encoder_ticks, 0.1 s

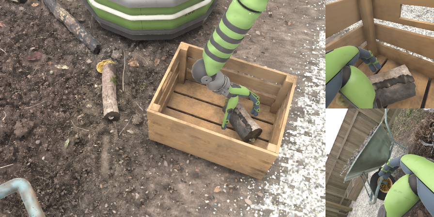R joints 11 67 6 89 -84 -57 113, 691 19 530, -19 98 1, 97 19 -13, 118, tips 15 -28 141, 23 110 144, 6 110 144. L joints 95 83 25 84 52 -63 29, 94 749 65, 8 43 -90, 100 -7 5, 113, tips 15 23 143, 23 -105 144, 6 -105 144. Torso joints 105. Camera 627 1106 1096, -27 -44 -85, -85 53 0
2170,2811,2122,3056,1093,1403,3331,118,15,-28,141,23,110,144,6,110,144,3132,2993,2333,2999,2644,1326,2377,113,15,23,143,23,-105,144,6,-105,144,105

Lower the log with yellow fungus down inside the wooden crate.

2170,2811,2122,3056,1093,1403,3331,118,15,-28,141,23,110,144,6,110,144,3148,2904,2344,3114,2656,1304,2393,113,15,23,143,23,-105,144,6,-105,144,105
